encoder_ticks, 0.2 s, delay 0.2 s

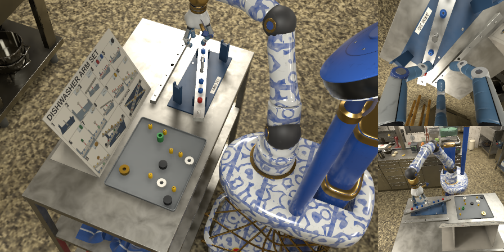R joints 62 30 38 82 -18 74 -31, 465 -294 174, 1 1 -100, 99 14 1, 39, tips 0 -27 146, 24 14 147, -24 14 147. Torso joints 523. Base. Camera 82 837 1360, 18 -53 -83, -93 -37 3
2757,2392,2485,2982,1839,2887,1699,39,0,-27,146,24,14,147,-24,14,147,523,0,0,2048

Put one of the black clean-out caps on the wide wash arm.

2707,2306,2521,3137,1875,2815,1755,39,0,-27,146,24,14,147,-24,13,147,523,0,0,2048
